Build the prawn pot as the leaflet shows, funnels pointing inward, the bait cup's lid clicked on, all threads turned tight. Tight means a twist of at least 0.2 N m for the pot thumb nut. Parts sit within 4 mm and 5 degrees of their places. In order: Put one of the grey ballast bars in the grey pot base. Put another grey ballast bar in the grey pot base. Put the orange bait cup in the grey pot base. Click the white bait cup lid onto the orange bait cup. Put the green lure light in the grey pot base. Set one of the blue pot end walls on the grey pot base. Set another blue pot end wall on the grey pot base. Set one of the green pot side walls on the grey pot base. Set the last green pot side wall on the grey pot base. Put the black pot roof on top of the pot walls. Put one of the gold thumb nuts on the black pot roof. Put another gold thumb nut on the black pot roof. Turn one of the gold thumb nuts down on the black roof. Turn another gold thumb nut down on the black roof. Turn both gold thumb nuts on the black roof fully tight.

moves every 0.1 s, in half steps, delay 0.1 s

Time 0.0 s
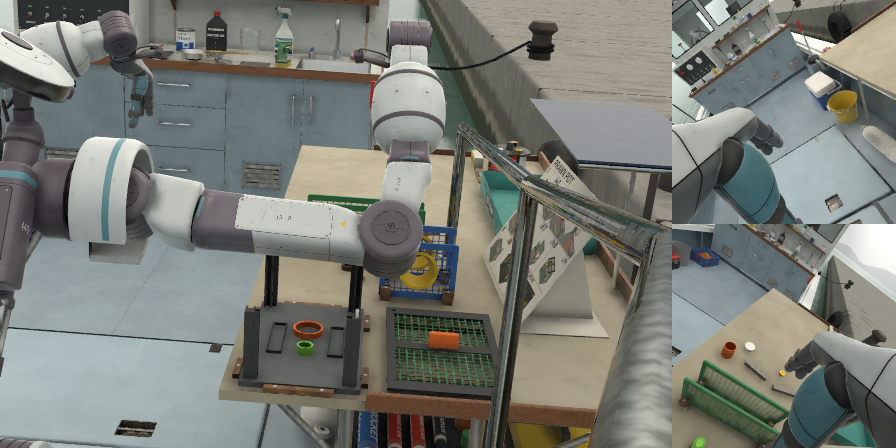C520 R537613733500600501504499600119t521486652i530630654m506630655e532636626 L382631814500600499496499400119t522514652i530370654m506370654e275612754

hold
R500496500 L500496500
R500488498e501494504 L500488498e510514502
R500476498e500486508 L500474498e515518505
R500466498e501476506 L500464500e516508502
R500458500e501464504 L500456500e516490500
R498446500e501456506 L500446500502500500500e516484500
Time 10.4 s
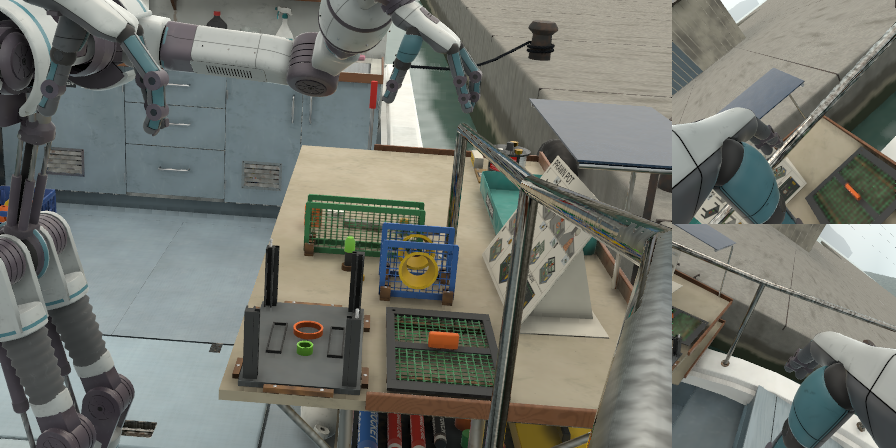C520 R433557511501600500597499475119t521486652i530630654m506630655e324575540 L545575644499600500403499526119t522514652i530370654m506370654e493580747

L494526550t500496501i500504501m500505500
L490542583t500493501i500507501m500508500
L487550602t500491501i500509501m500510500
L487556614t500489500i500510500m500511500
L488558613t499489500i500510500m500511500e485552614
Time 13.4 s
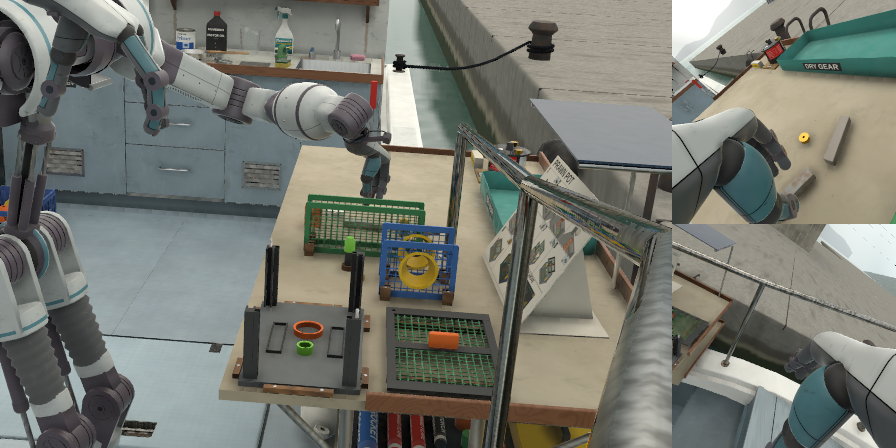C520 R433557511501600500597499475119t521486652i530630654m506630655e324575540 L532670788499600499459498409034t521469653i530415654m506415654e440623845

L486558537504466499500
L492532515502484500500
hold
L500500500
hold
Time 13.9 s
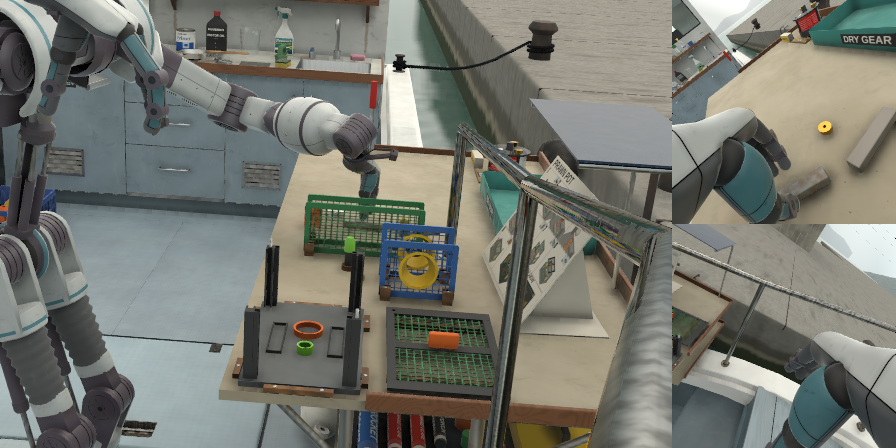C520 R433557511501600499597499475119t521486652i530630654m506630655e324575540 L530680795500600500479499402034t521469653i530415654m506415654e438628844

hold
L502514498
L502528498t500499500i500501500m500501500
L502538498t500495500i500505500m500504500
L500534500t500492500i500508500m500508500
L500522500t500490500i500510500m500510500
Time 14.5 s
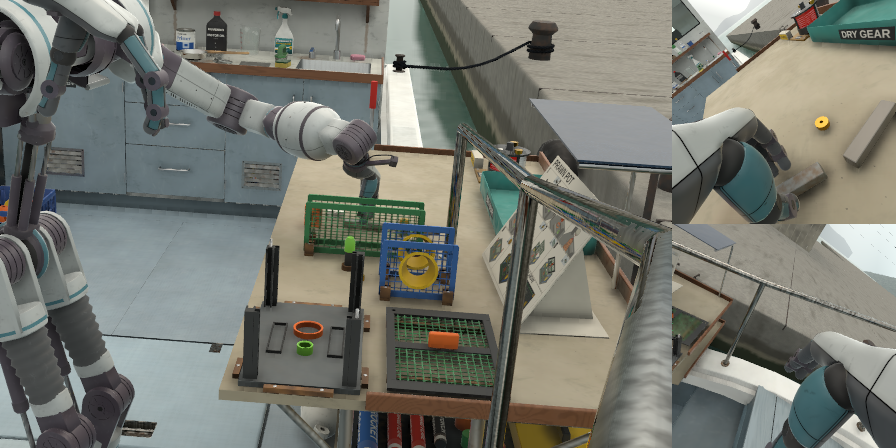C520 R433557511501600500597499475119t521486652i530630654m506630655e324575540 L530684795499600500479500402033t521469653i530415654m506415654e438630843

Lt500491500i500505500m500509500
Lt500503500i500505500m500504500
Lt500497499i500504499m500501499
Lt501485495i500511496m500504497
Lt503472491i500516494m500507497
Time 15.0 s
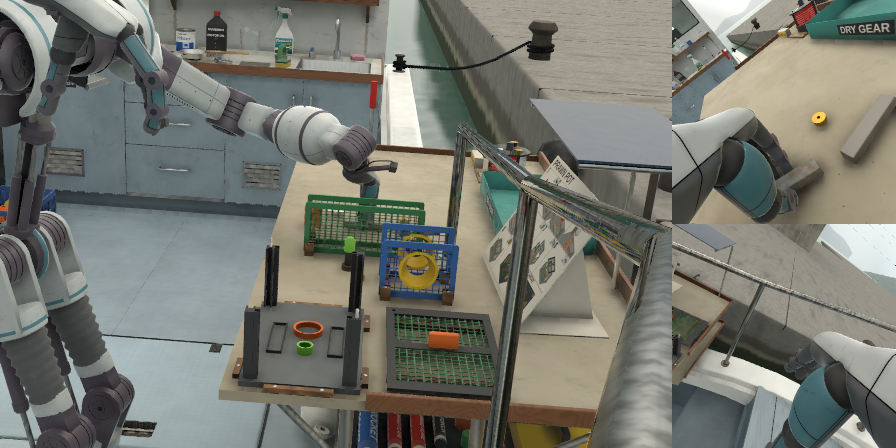C520 R433557511501600500597499475119t521486652i530630654m506630655e324575540 L530687795499600500479500402018t521463653i530424655m506424655e437631843

Lt503470489i500517493m500508497
Li499518493
Lm500509497
hold
Lt504472490m501509496
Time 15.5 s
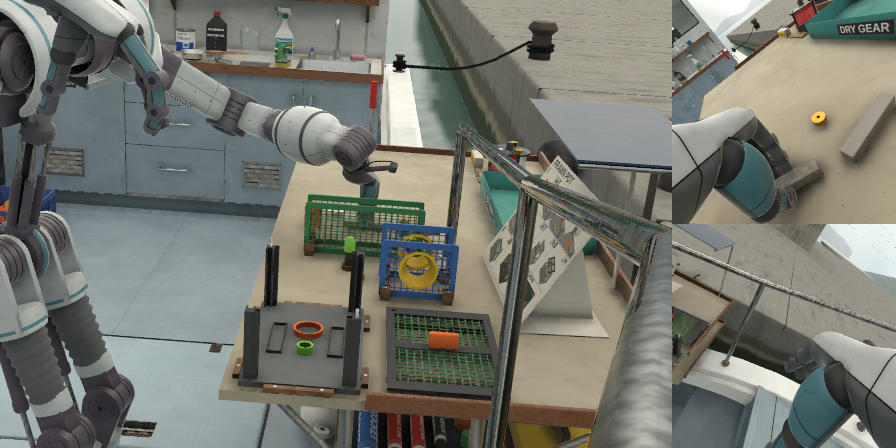C520 R433557511501600500597499475119t521486652i530630654m506630655e324575540 L530687794499600500479500402014t521460652i530426654m506425654e437631843

hold
hold
L500472498500504500500
L499440494500514500500
L501402484500530500500e505448528
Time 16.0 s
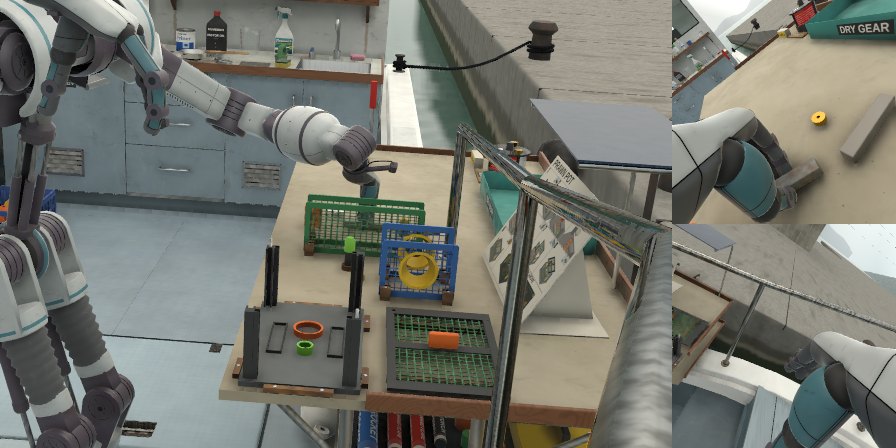C520 R433557511501600500597499475119t521486652i530630654m506630655e324575540 L530687794499600500479500402014t521460653i529426654m506425654e437631843

L497386470500544500500e506438534
L495380448500558500500e505438532
L492392430500568500500e506450523
L491402412498574500500e507456517
L489414400498576500500e510466509
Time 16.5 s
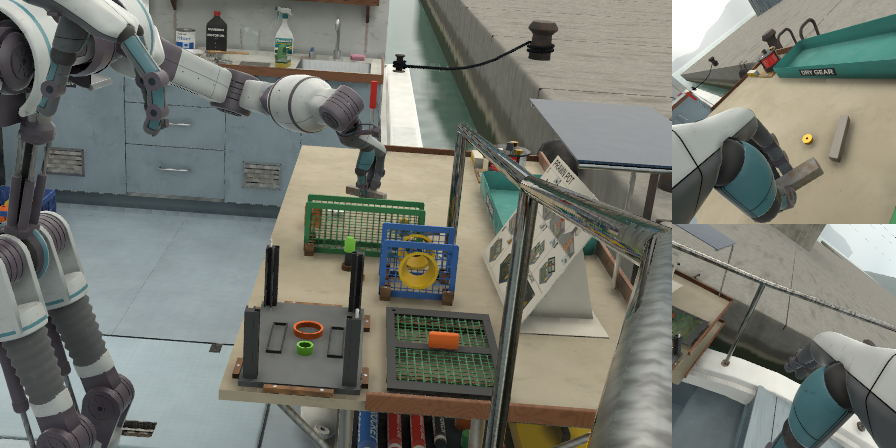C520 R433557511501600500597499475119t521486652i530630654m506630655e324575540 L529660785500600501441500419014t521460653i529426654m506425654e439618850

L486430389498578500500e516478499
L482442381498578500500e521490490
L477458376498574500500e525502480
L477466372498568498500e531510468
L476476370498558498500e539520455
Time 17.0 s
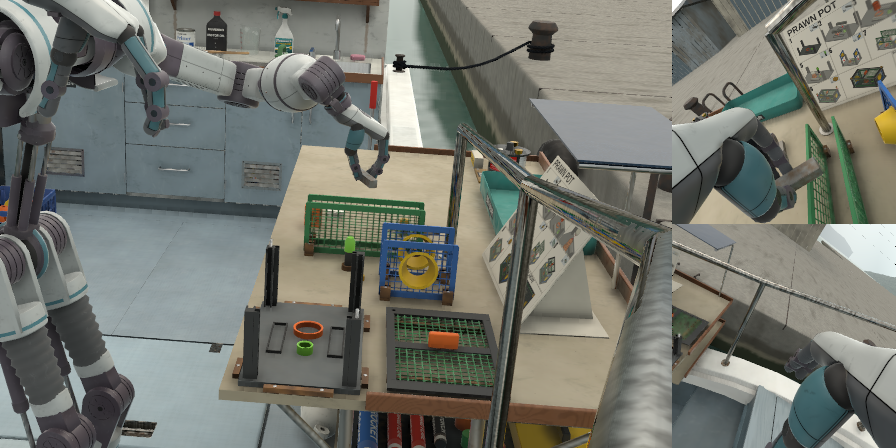C520 R433557511501600499597499475119t521486652i530630654m506630655e324575540 L526644758500600501404500471014t521460653i529426654m506425654e443613848

L472488369498546500500e549532439
L472494369498528500500e558540419
L470502369498514500500e561546405
L466508370e559550393
L464512372e556548387
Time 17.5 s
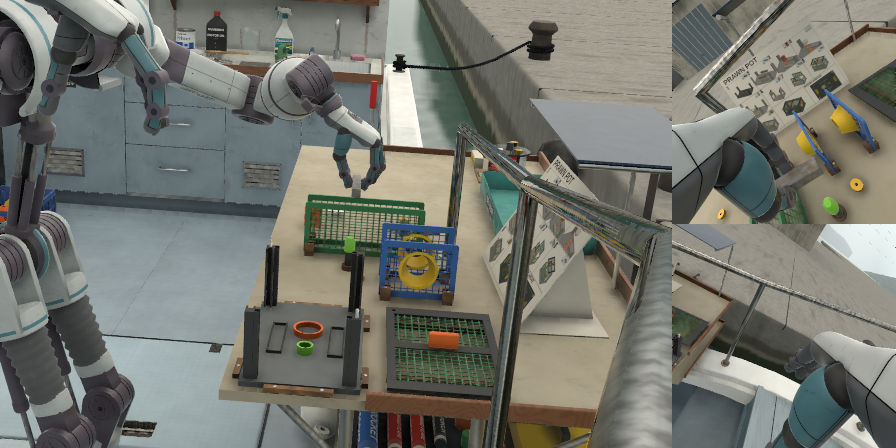C520 R433557511501600499597499475119t521486652i530630654m506630655e324574540 L519641726501600500400501505014t521460653i529426654m506425654e456621832

L463518372e550544384
L461522375e543540383
L461526377e534538385
L460530379e528536386
L458534381e520536387
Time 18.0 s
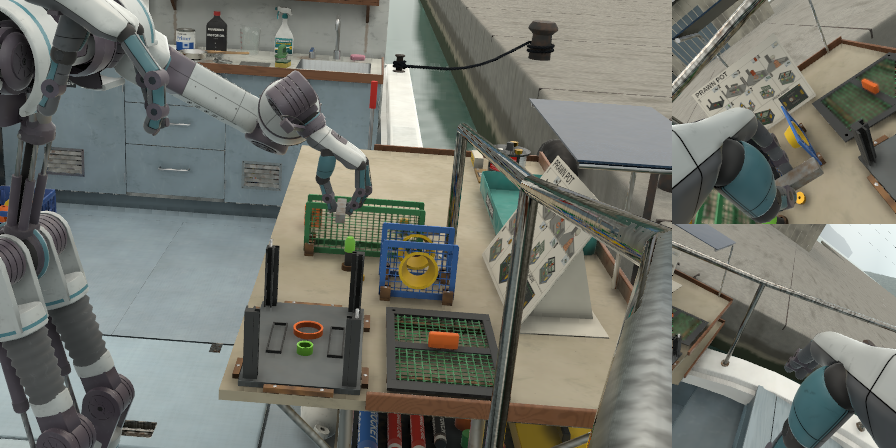C520 R433557511501600499597499475119t521486652i530630654m506630655e324574540 L510646694501600500400501505014t521460653i529426654m506425654e468632803

L458536381e514534388
L456540384e506532390
L456544384e500530392
L453548386e493528396
L453550388e489528396
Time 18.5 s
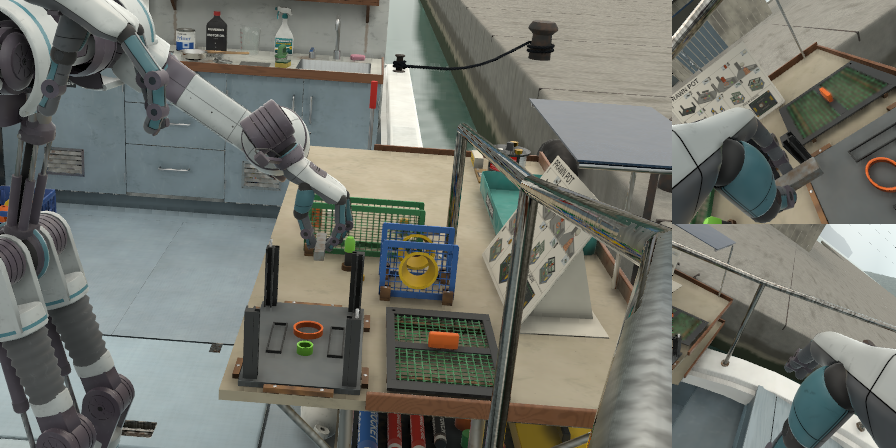C520 R433557511501600499597499475119t521486652i530630654m506630655e324575540 L500656665501600500400501505014t521460653i529426654m506425654e471640775

L451552391e484526401
L452558392e478528404
L452558396e473526409
L454560404e470524418
L463554425e473520438
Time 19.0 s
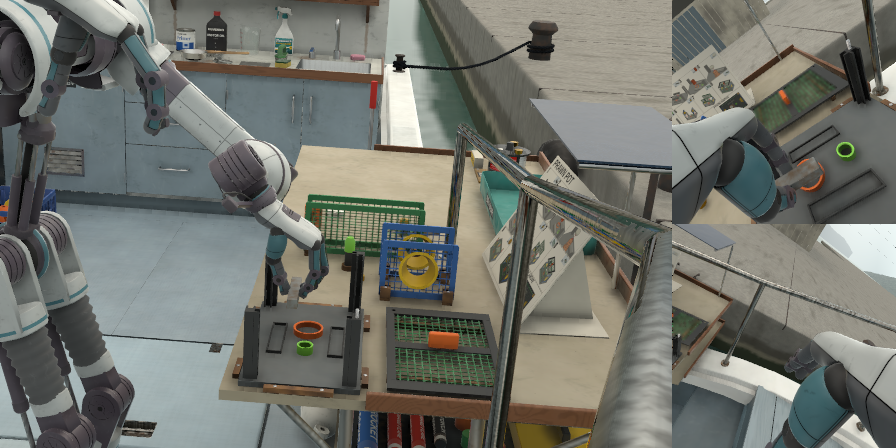C520 R433557511501600499597499475119t521486652i530630654m506630655e324575540 L488670637501600501400501505014t521460653i529426654m506425654e467647750

L473542448e479514457
L486524476
L495508493
hold
hold
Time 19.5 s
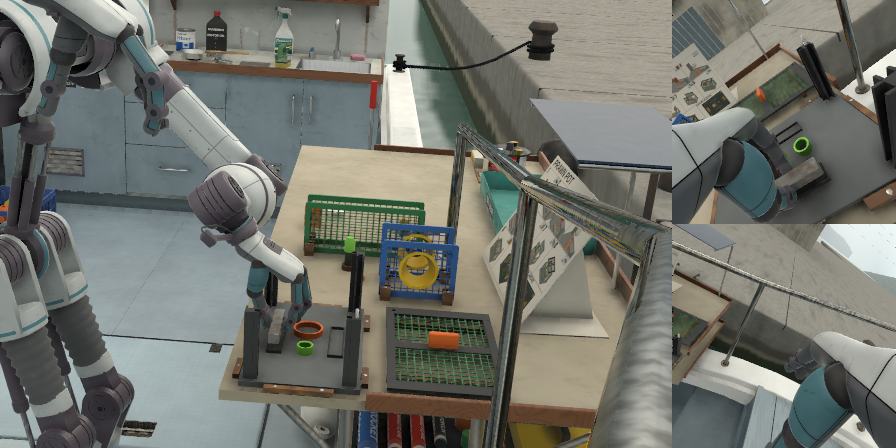C520 R433557511501600500597499475119t521486652i530630654m506630655e324575540 L482679625501600501400501505014t521460653i529426654m506425654e462650740

hold
L500500502
L502504502498502502500
L503508504
L503506504
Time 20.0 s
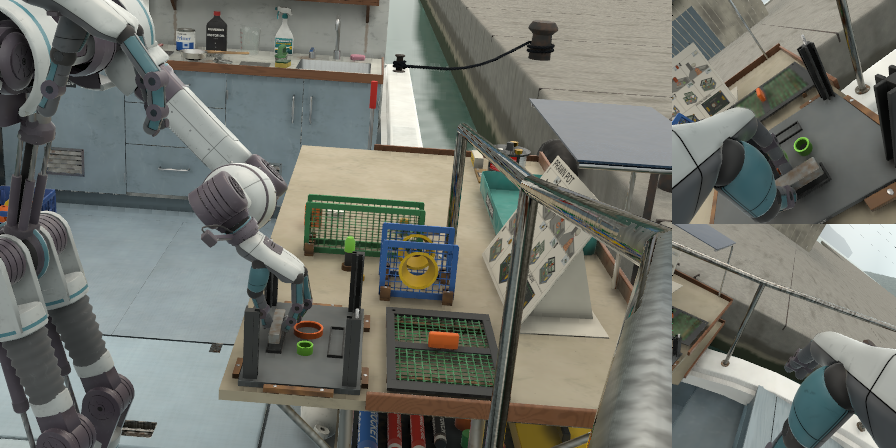C520 R433557511501600500597499475119t521486652i530630654m506630655e324575540 L482680625500600500400500506014t521460653i529426654m506425654e462650740

hold
L500502502
L500504500
L500508500
L500508500
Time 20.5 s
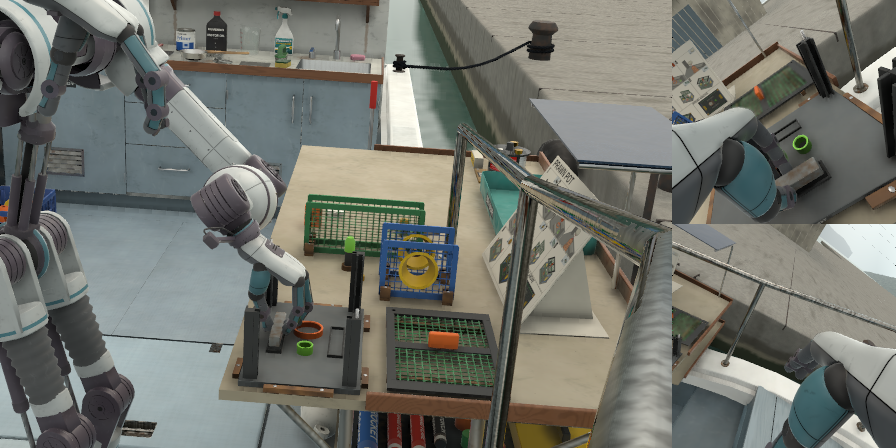C520 R433557511501600500597499475119t521486652i530630654m506630655e324575540 L483681626500600499400500506014t521460653i529426654m506425654e462651741

L500508500
L500508500
L498506500
L498508500
hold
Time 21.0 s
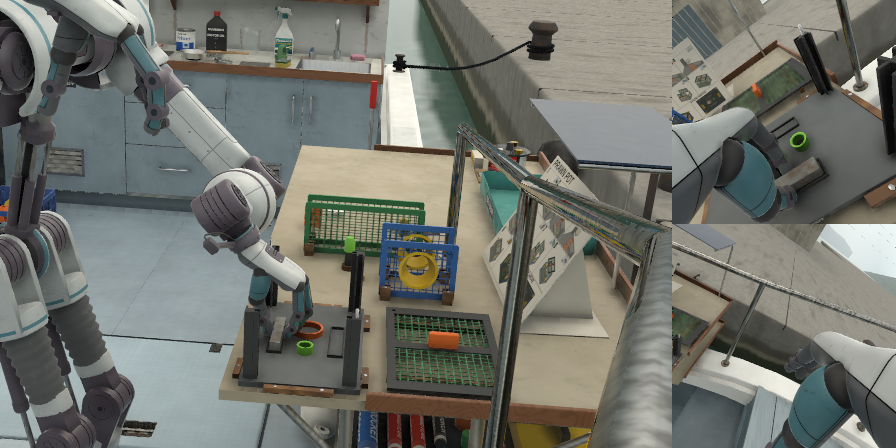C520 R433557511501600500597499475119t521486652i530630654m506630655e324575540 L483684626500600499400500506014t521460653i529426654m506425654e461652742

L500498500
hold
L500498500
hold
hold
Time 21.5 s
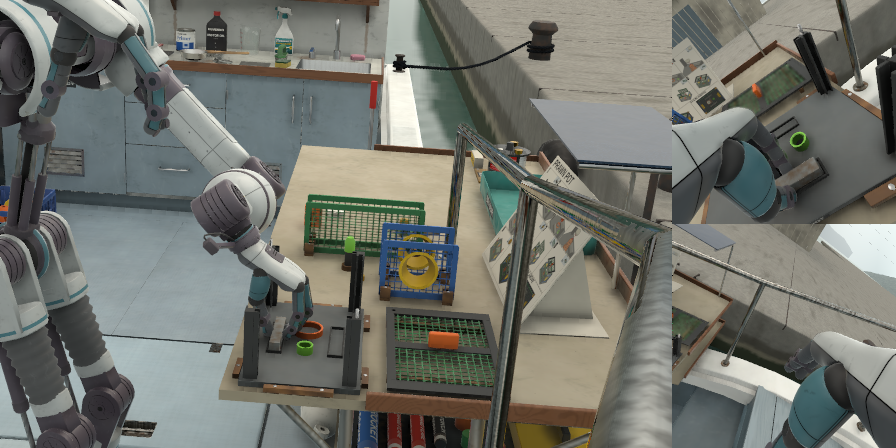C520 R433557511501600500597499475119t521486652i530630654m506630655e324575540 L483684626500600499400500506014t521460653i529426654m506425654e461652742

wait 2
Le513486504
Le531466505
Le544450507
Le545444505
Le545442503
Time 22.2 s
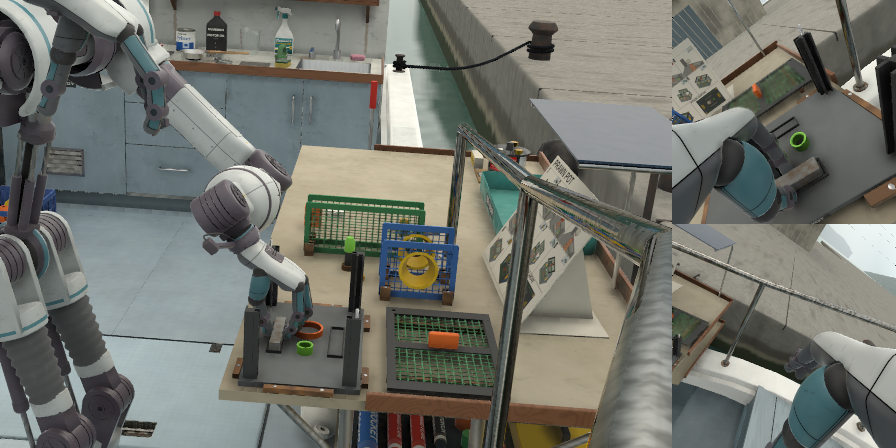C520 R433557511501600499597499475119t521486652i530630654m506630655e324575540 L483684626500600499400500506014t521460653i529426654m506425654e466647742

Le543440501
Le538444500
hold
hold
hold
